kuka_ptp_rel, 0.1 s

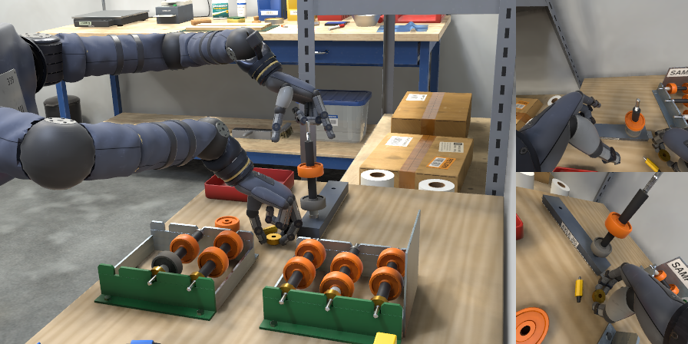R joints 85 20 -99 88 51 -61 68, 611 -2 17, 0 0 -100, 97 22 -1, 21, tips 15 28 124, 24 64 126, 6 64 125, -10 43 56, -22 42 51. L joints 84 47 -78 97 61 -59 78, 652 153 165, 12 -46 -88, -97 -23 -1, 65, tips 15 9 124, 15 -100 126, 6 -44 74, -10 -40 66, -22 -39 59. Torso joints 626. Base. Camera 805 -1070 523, -19 92 -33, 98 18 -4

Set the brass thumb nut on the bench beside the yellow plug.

R: PTP_REL {A1 0.13, A2 0.02, A3 0.06, A4 0.17, A5 0.07, A6 -0.18, A7 0.02}
R: GRIP(23.0)
R: SET_thumb({thumb_x 0.0, thumb_y -2.6, thumb_z 0.5})
R: SET_index({index_x 0.2, index_y 2.1, index_z 0.5})
R: SET_middle({middle_x 0.0, middle_y 1.5, middle_z 0.5})
L: PTP_REL {A1 -0.28, A2 -2.29, A3 0.23, A4 -0.76, A5 -1.84, A6 0.17, A7 1.87}
L: GRIP(46.3)
L: SET_thumb({thumb_x 0.1, thumb_y -1.9, thumb_z 0.1})
L: SET_index({index_x 0.1, index_y 2.2, index_z -0.1})
